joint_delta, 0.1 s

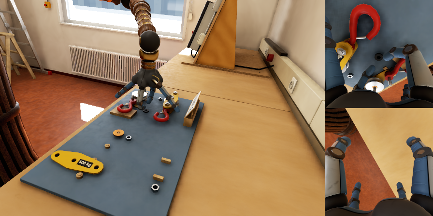R joints 1 98 86 119 82 90 139, 353 -670 1252, 1 -1 -100, 17 -99 1, 195, tips 0 -110 179, 109 0 179, 0 109 179, -109 0 179. L joints 44 87 -112 110 -100 70 -32, 612 179 1000, 0 0 -100, -18 -98 0, 38, tips 0 29 163, 146 0 157, 0 -28 163, -146 0 157. Torso joints 490. Base. Camera 771 -603 1416, -9 88 -47, 99 15 8

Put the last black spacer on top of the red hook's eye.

R500500501500501500500500m500500500 L497481491490476499503499t500501500i500500500m500499500r499500500 B500500500
